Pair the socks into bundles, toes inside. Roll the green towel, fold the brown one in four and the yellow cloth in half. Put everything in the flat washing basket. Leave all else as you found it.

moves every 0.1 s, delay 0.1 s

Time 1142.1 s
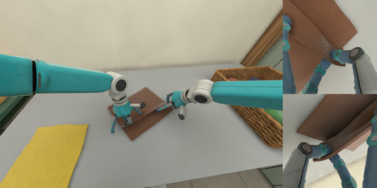C546 R536608341464582545449443564000t500493620i584500618m500504618r425500622e599526274 L483608310513598484561479424000t500509620i576500621m500495618r424500622e436515275 E493546

hold
R501499500
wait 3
R502501498 L501501497
R503504496 L502504495
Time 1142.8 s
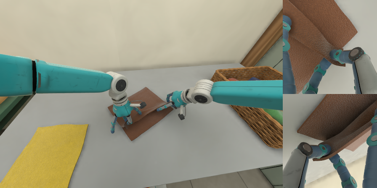C546 R536609341464582545449443564000t500493620i584500618m500504618r425500622e599526274 L483608310513598484561479424000t500509620i576500621m500495618r424500622e437515274 E493546

R503506494 L503506494
R503505495 L503506495
R503505496 L502505495
R503505496 L502505495
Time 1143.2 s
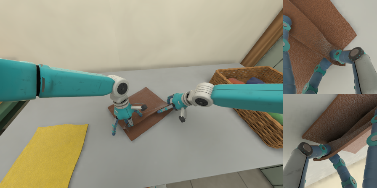C546 R537611340464582545449443564000t500493620i584500618m500504618r425500622e599527273 L484611309513598484561479424000t500509620i576500621m500495618r424500622e439517273 E493546

R503505496 L502505496
R503505496 L502505496
R503505496 L502505496
R502504496 L501505497501500501500
